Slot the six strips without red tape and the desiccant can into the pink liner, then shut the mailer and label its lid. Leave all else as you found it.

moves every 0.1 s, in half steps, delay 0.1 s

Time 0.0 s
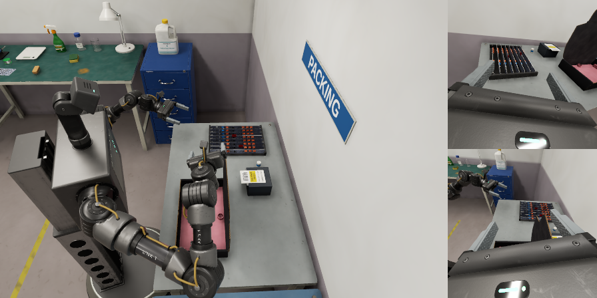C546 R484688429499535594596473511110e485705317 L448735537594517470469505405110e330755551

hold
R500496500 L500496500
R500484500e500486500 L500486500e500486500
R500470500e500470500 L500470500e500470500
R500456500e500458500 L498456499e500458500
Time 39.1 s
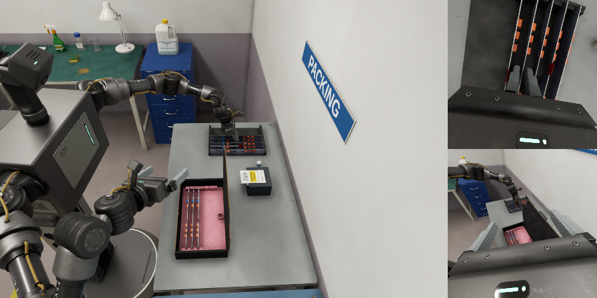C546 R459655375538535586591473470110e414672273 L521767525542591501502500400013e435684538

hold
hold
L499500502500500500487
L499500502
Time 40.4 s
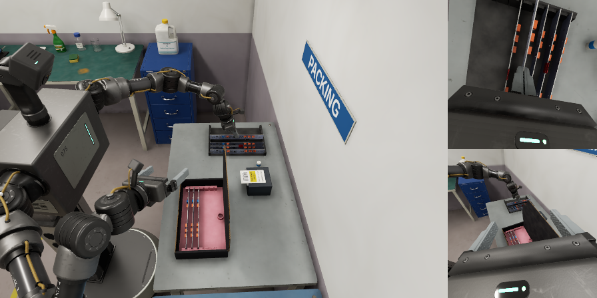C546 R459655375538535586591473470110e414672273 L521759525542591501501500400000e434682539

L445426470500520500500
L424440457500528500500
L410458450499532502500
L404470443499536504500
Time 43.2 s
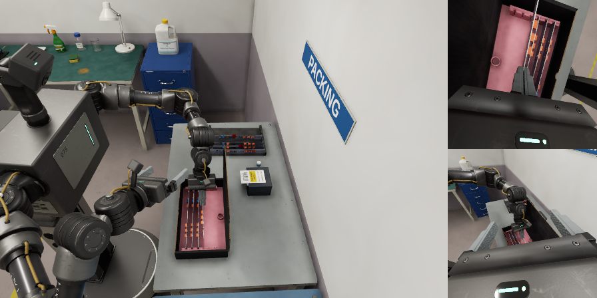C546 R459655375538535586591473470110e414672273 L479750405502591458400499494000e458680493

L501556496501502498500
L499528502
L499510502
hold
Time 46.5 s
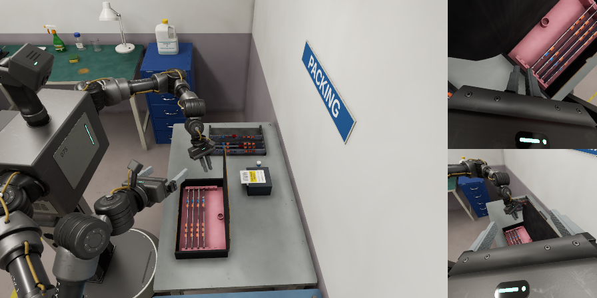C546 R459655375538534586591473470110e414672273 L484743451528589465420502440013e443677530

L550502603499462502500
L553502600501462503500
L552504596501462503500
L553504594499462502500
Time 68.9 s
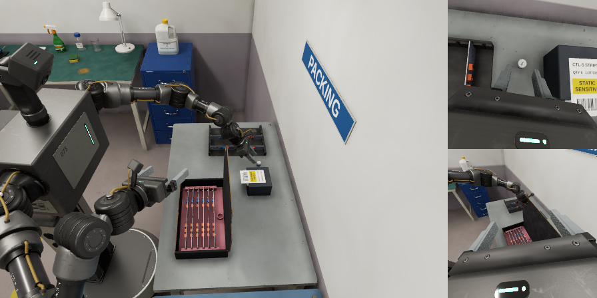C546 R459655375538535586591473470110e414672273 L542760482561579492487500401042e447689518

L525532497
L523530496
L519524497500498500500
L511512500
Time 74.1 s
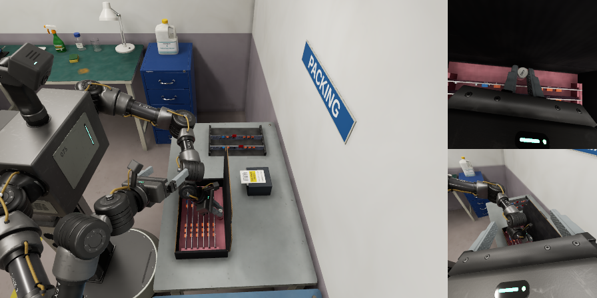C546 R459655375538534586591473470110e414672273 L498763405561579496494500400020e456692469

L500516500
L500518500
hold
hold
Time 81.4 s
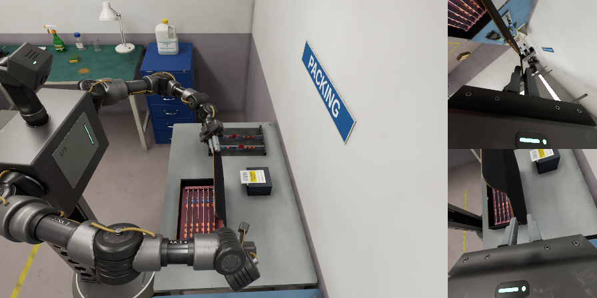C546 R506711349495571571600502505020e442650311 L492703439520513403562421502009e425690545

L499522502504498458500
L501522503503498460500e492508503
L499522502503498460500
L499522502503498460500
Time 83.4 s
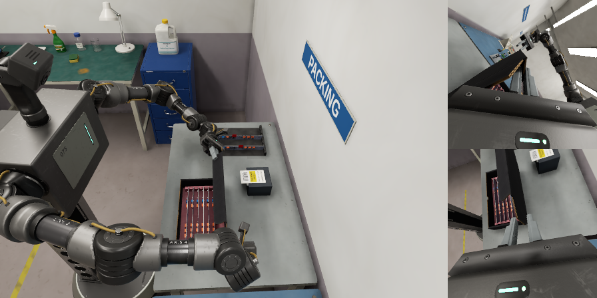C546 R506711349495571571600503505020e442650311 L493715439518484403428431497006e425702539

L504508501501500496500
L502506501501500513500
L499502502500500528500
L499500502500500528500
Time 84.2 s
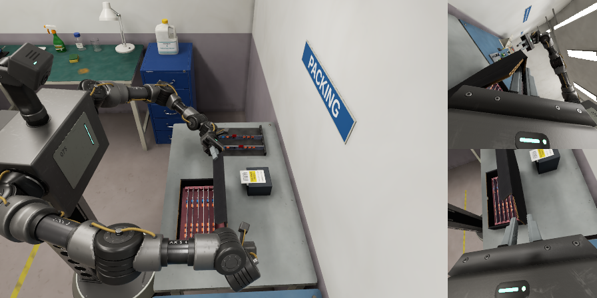C546 R506711349495571571600503505020e442650311 L493714439520486403435424498006e424702540

hold
hold
hold
hold
L500506500500500511500
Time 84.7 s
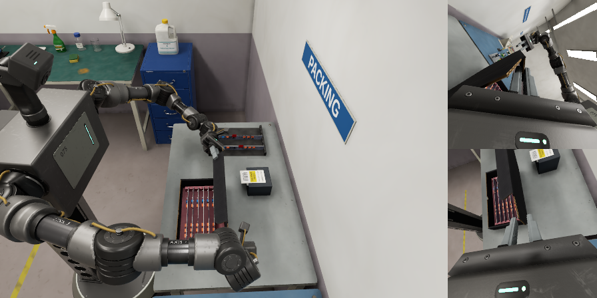C546 R506711349495571570600503505020e442650311 L493714439520486403435424498006e424702540

L498506499500500522500
L497506501500500528500
L497504501502500529506
L499502502500500532500
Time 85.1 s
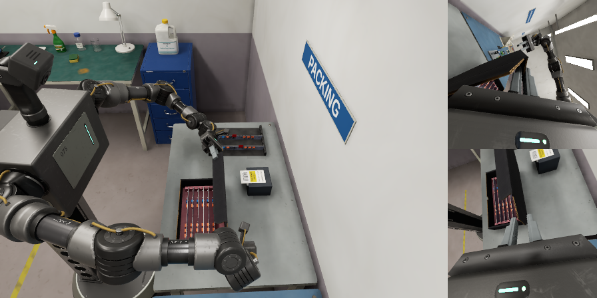C546 R506711349495571570600503505020e442650311 L493714439522488403446416498006e424701541

L499496502499500536523
L500496504499500540500
L503492510498500538521
L505492526498500532500
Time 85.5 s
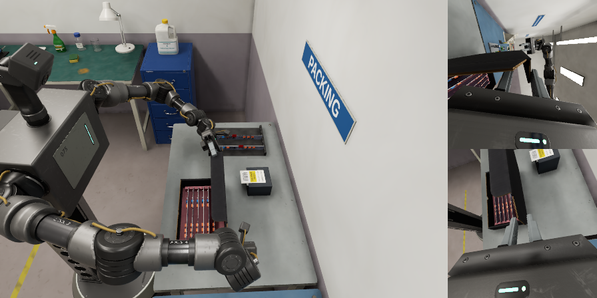C546 R507711349495571571600503505020e442650311 L493713439524494403470405498041e422700543

L505492543499500525508
L504492560501500520500
L499492568501502513500
L490488569507508498500
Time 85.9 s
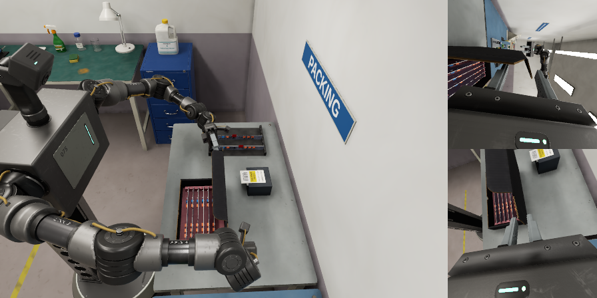C546 R507711349495571571600503505020e442650311 L494711449525498403487401499055e420696547

L481486565516512482496
L479484554519516473500
L478486545520518471492
L480486535520518471500
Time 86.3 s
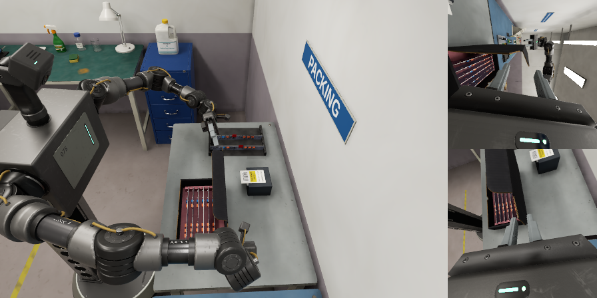C546 R506711349495571570600503505020e442650311 L490709462517506402474404490047e416688553

L481488531521516469497
L483488526521516469500
L486488525520518471496
L491488522520518471500
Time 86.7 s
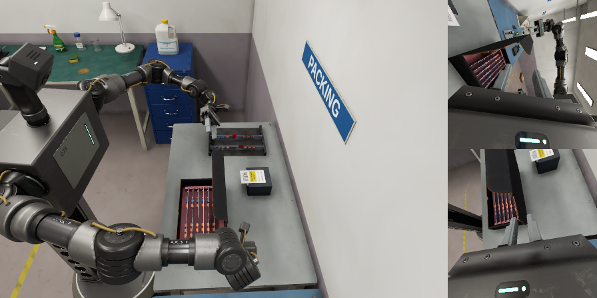C546 R507711349495571570600503505020e442650311 L487706468507517402452414481040e416679555

L497488518520518471496
L503488514519518469500
L508488512519518469496
L510490508518518471500
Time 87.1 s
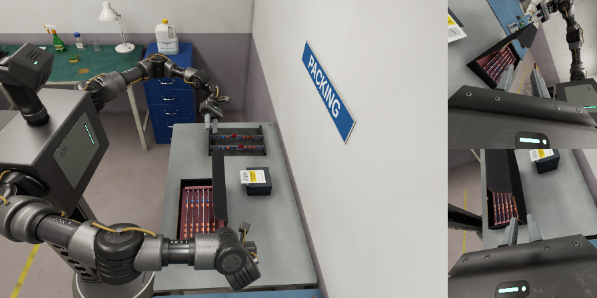C546 R507711349495571570600503505020e442650311 L487704472500529404432430478032e419671555

L515490506520516471496
L518492503521516469500
L521494502519518469495
L524496499518518471500
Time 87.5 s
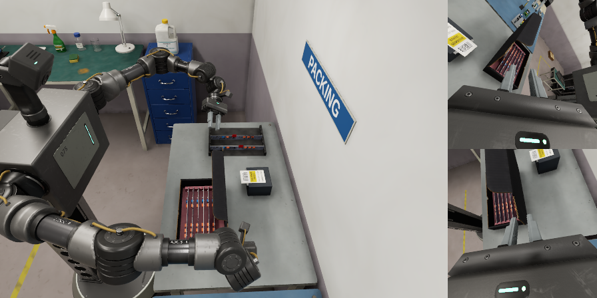C546 R507711349495571570600503505020e442650311 L490702474497542410416449479023e424663551

L526498495520518471497
L525502491520518471500
L526506489520518471500
L526512484520518471500
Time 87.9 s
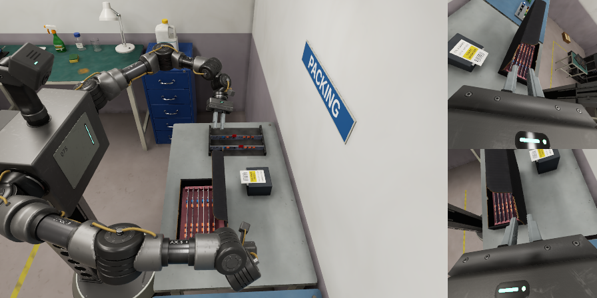C546 R507711349495571570600503505020e442650311 L495702472495555416405471486020e431654545

L523516481522518472500
L520526471522518472500e526474467
L520534465519516473500e524484471
L512538464514512482500e521494474
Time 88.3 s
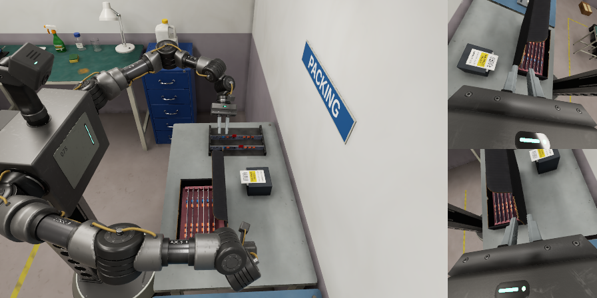C546 R507711349495571570600503505020e442650311 L500706468498567426400492496020e437648538

L506532468507506492500e518508481
L503518482503502497500e510510491
Le503504499
hold
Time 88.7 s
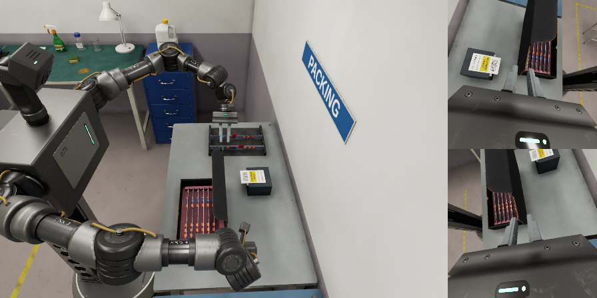C546 R507711349495571571600503505020e442649311 L501712462499571430400499500020e440649534

L498498499
hold
hold
L501500498
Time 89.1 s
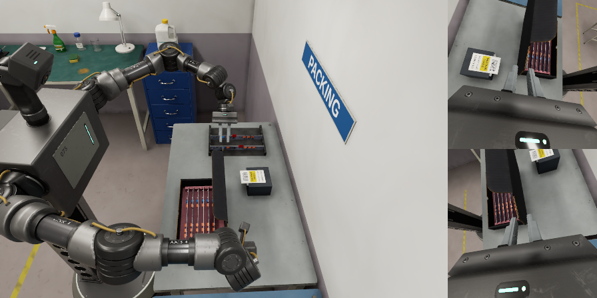C546 R506711349495571570600503505020e442650311 L501711462499571430400499500020e440649534

hold
hold
hold
R488504502501500496500 L493504495500500496500
R479506505502500490496 L487510489501500492495
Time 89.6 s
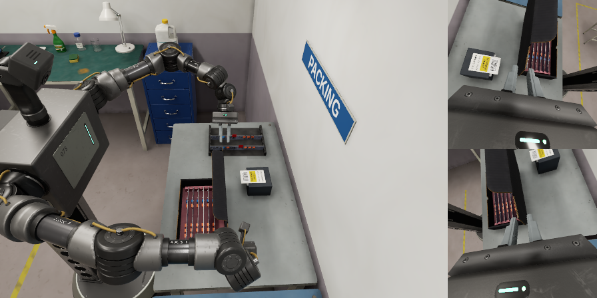C546 R506711349495571570600502505020e442650311 L501711462499571430400499500020e440649534

R483514515500500489500 L490522477
R492526527500500496493 L496528466499498497492
R499536536500502500500 L501532466498496499500
R501536537500504500495 L501530475500492500496
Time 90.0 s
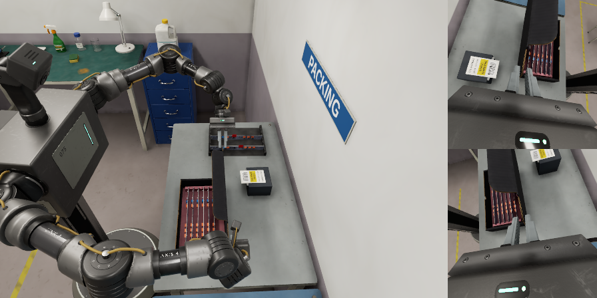C546 R503716354499571571600498504013e439654303 L499717456503571429400502499012e441653534

R498522523500512500500 L499518487500484500500
R491506507500522500500 L492504493500474500500
R488496497503532499500 L488496497498466499500
R488496497503538499500 L486496497498462499500
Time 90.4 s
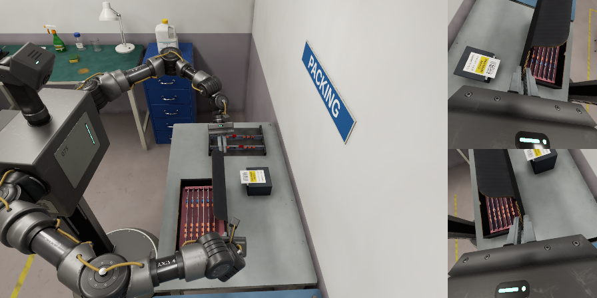C546 R503719357506571570600498494007e436659298 L499720454512571430401502485007e439656537

R489500500502540501500 L488498497498460499500
R492498503502540501497 L493500497498460499500
R492498503502538501500 L493500497500462500497e485500516
R491498505503538499500 L491500494500462500500e493496506
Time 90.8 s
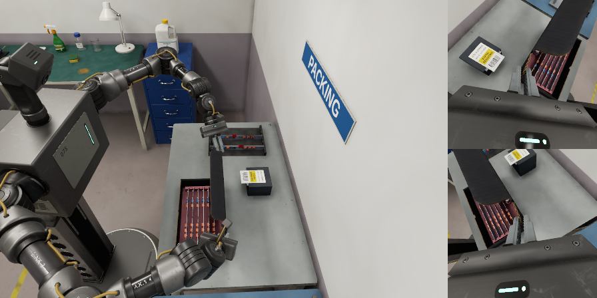C546 R501719357528570565593498463004e425668283 L497719453534570437411502455008e433658543

R491498505503540499500 L490500492498462499500
R490500505502538501505 L493500495498462499505
R495500502502522501500 L494500498500476500500
R499500502500508500500
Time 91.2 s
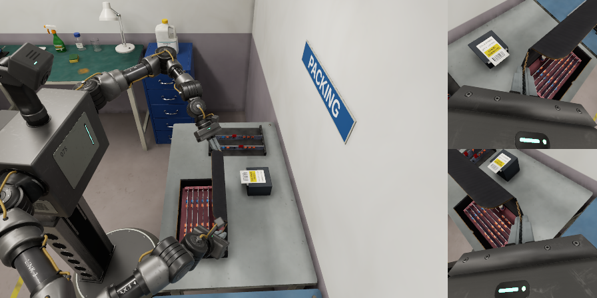C546 R499719358543570558582498442005e421670279 L495719452547570446423502436006e433658544

hold
hold
R497500503500516500500 L497498497498484499500
R493500506502532501500 L493498495498468499500
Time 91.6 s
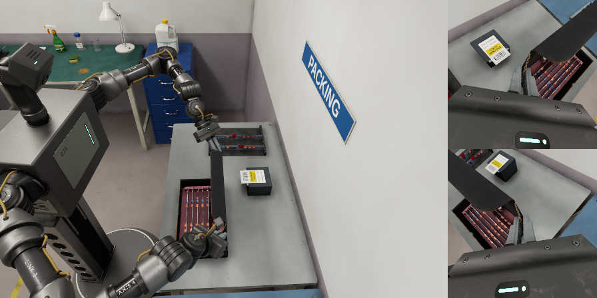C546 R499719358544570557580498440007e421671279 L495719452549570447425502434007e433658543

R492500510502538501500 L492498493498462499500
R492500510503540499500 L493498491498460499500
R494500510503540499500 L495498490500460500500
R494500510502538501500 L495500490499460502500
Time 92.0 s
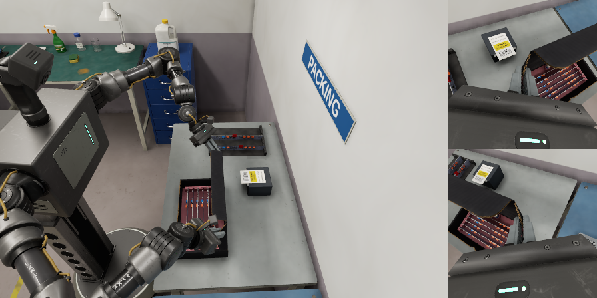C546 R498719359558569543561498421006e421672279 L494719451562569462446502416007e437657539

R494500510502538501500 L496500488498462499500
R496500511502540501500 L494500487498462499500e555454410
R495502513500540500500 L496500488500460500500e555444393
R497502514500538500500 L499498487500460500500e553436372
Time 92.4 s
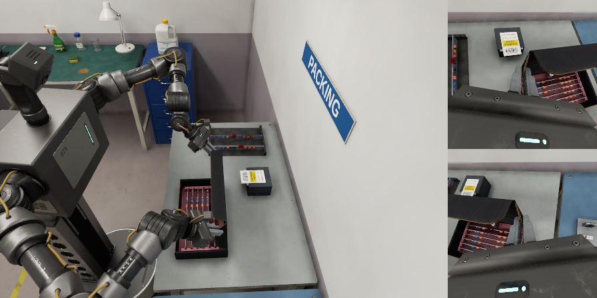C546 R497719361568569526536499407006e425671284 L493719450569569479471501404006e447650525

R496502509502530501500 L500498489500468500500e537438385
R498502506501516503500 L500498494500482500500
R499502504499506502500
hold
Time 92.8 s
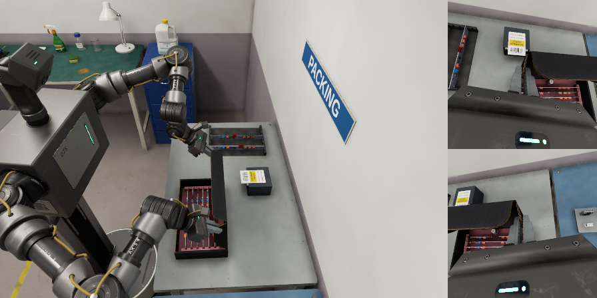C546 R497719362571569514519500402006e432668292 L493719448572569492489500401006e454640505

hold
hold
R500500500500500500500
hold
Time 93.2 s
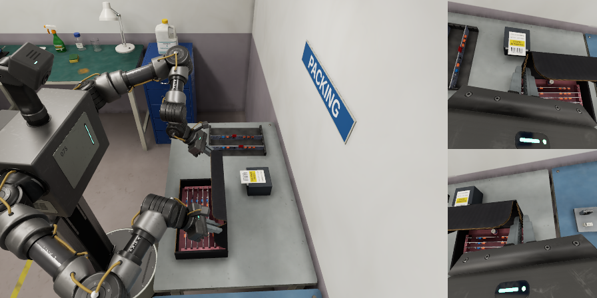C546 R497719362571569514519500402006e433668293 L493719448572569492489500401006e454639505

L500500500
hold
hold
R499500502500502500500 L498500499500498500500
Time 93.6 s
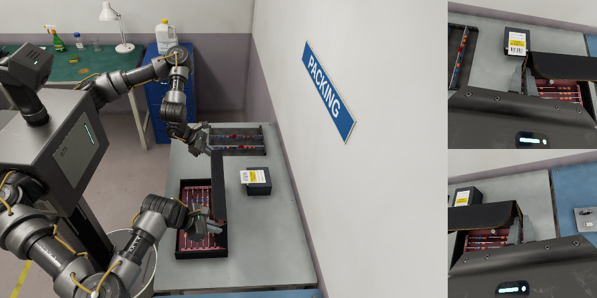C546 R497719362571569514519500402006e433668293 L493719448572569492489500401006e454640505

R498502506500510500500e515480521 L500500496500488500500e508478458
R496502509499520502500e529458546 L498500493500478500500e510456414
R497504512499530502500e542440573 L500498489500468500500e508440381
R498504510500536500500e544430590 L502498490500462500500e500440369
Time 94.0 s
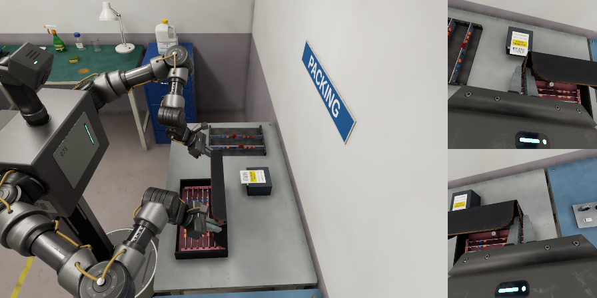C546 R496719363572569507509500400006e436664297 L493719447572569499499500400006e455635497

R500502511500538500500e540430600 L502498490498460499500e492450372
R501500509499538502500e531434600 L501498492498462499500e488464390
R501498509500530500500e521444583 L500496494500470500500e488476420
R498496506500520500507e511452560 L498494495500482500506e489484446
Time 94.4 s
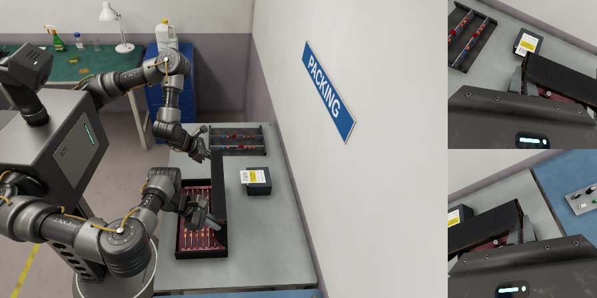C546 R496719365571569489484501401006e444651315 L493719445570569518525499403006e454626473

R484486502500504500500e498450523 L485486494500498500500
R470472499500490500512e486442497 L472472495500510500514
R458458496500482500500e477428482 L458460496500518500500e470444499
R453452494502482501514e468418477 L453452499498518499512e463432501
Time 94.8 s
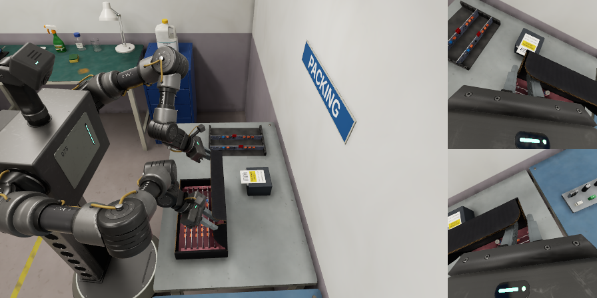C546 R493716365572569489483501401020e444640321 L490716445570569518525499403020e452621467

R461446491508490501500e460414471 L462444504494510500500e464436525
R482446486516500504540e459436458 L480444512484498502540e470450559
R519454486522508504540e465472441 L517454517476492501540
R547464489526510504532e474502436 L544466519472490500534
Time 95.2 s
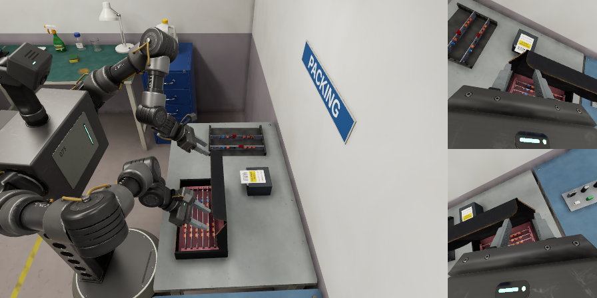C546 R487705363572570497488508401055e436624315 L483704446571570509521492403054e445608472

R555482492523510502500 L552482516477490499500
R545492496516508502500 L543492511483492500500e505522562
R523498496508506501500 L524498505e508522533
R507498498504502500500 L508498501498498499500e506512513
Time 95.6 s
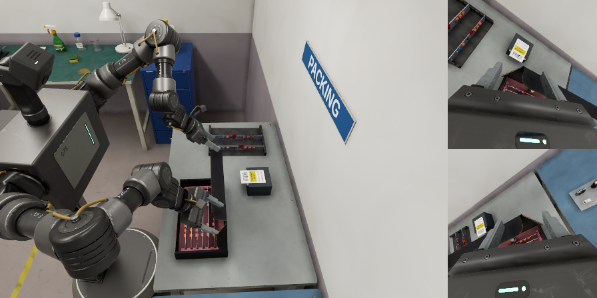C546 R497701362570571503481522404080e433626306 L493701449570571503527477406080e444609490

Le502502501
L498500499
hold
hold
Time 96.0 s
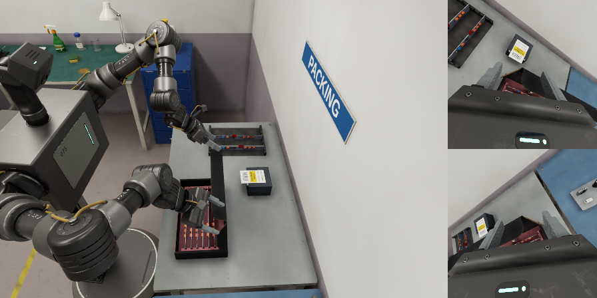C546 R497701362570571503481523405080e433627305 L493701449571571503527477406080e445610491

hold
hold
hold
hold
hold
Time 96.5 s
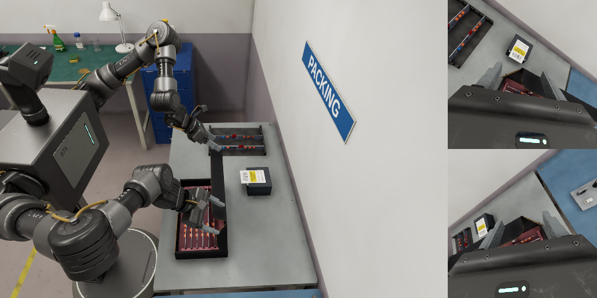C546 R497701362570571503481523405080e433627305 L493701449571571503527477406080e445610491

R513518505 L512518498
R525536508 L523538496
R537552510 L535554494e535564505
R540556514 L539556489e535570503
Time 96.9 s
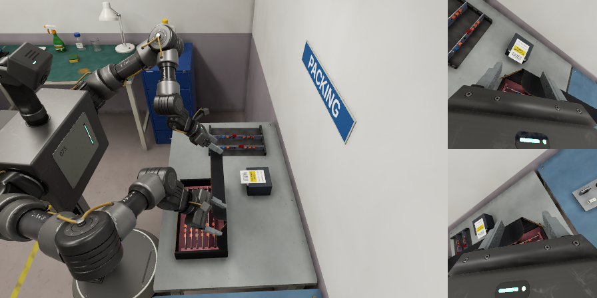C546 R500706363570571503481523405080e435630306 L496706448571571503527477406080e447614491

R527544530500498500500 L529544475498498499500
R508524544 L512522458
R487508544 L490508453
R468508537 L472508457
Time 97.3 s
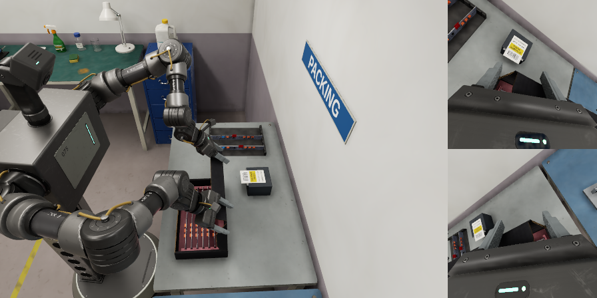C546 R505714369570571503482523404081e440637312 L501713442571571504528477407080e453624487

R447522524 L450522468e505500444
R432538510 L433538478e501498432
R423552504 L426552486e503510422
R421562503 L424562485e506524414
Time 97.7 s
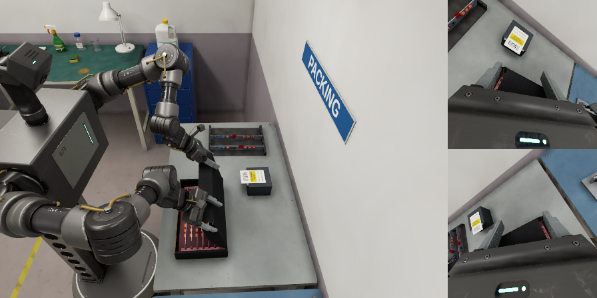C546 R493718372571570502482522404082e441637317 L490718438571570504528477407082e453624475

R428566504503500503500 L430566487499502504500e503530406
R432568503504500506500 L433568489496502505500e497532404
R440562504503500510500 L442560490494500509500e499530433
R449552504503500514500 L447552492496500516500e503530471
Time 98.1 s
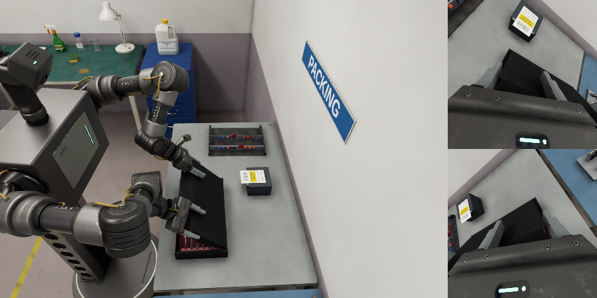C546 R477732371568573502481521404081e445644323 L474732437569572504528478407081e453631453

R454546501501500520500 L455546495496500520500e509524506
R455546499501500524500 L456546498498500523500e514524525
R462542493500500522500 L462542504498498521500
R472534489500500517500 L471538508500500517500
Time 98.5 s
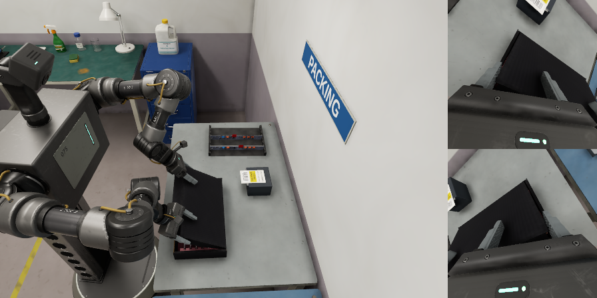C546 R470740371560580503478520404082e446648322 L467740437560580503531480407082e455635454

R485502490 L483524506500500511500
R492466493498500506500e492456493
R495430496500504504500e486426497
R492414503505508504486e481418499 L495500502501502503500
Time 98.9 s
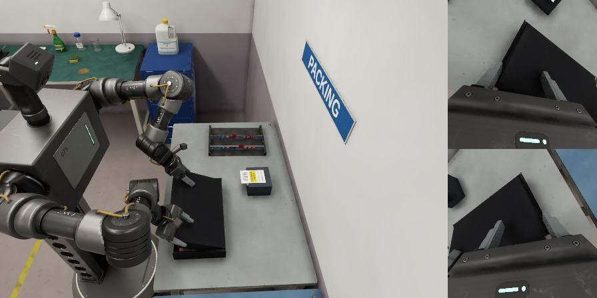C546 R467738369554584503477518404080e444647319 L464744437555583502532481407081e457638458

R489418513510518508500
R486434520515526512479 L499502502
R483454526518530514500
R481470527521530513494
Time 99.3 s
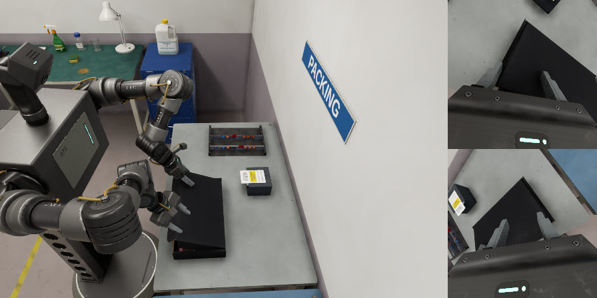C546 R464723372550587503463524410059e441631320 L464744437555584502532481407080e457638459

R481482527521530513500
R481488527520530514496
R483494528520530514500
R482498529521530513496
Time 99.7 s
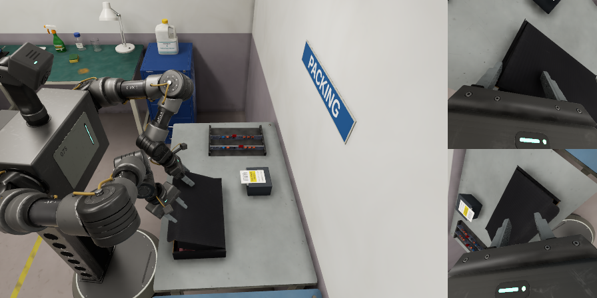C546 R461719378542590506442532425049e440627322 L464744437555584502532482407080e457639459

R482504529521530513500
R484508530521530513500e504508506
R486512531521530513500e506508502
R486514531521528513500
